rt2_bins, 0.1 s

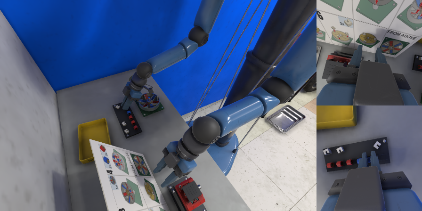R 595 -160 39, 55 1 -84, 2 -100 0, 13. L 591 261 125, 61 6 -79, 9 -100 -1, 40. Base. Camera 681 405 681, -29 -58 -76, -90 43 1

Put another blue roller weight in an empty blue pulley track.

0 128 128 137 129 129 124 236 128 128 128 128 128 128 147 128 128 128
